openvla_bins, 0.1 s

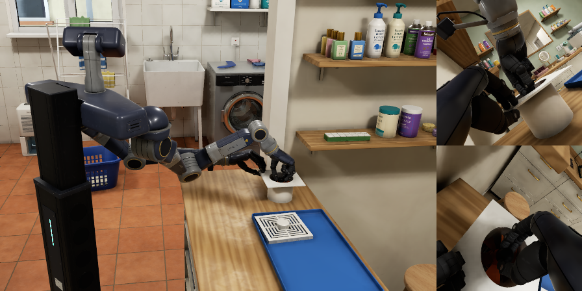R 250 127 1684, -3 93 37, 98 -5 20, 17, tips 16 28 124, 23 58 125, 5 61 125, -10 41 57, -22 41 52. L 172 104 1728, 77 64 -2, -56 69 47, 5, tips 16 -36 124, 22 -55 125, 5 -57 124, -12 -51 122, -28 -53 109. Base. Camera 815, 2 -93 -37

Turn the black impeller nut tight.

128 129 128 126 163 142 5 128 128 128 128 128 128 128 128 128 128 128 128 128 128 128 128 128 128 128 128 128 0 128 128 128 128 128 128 128 128 128 128 128 128 128 128 128 128 128 128
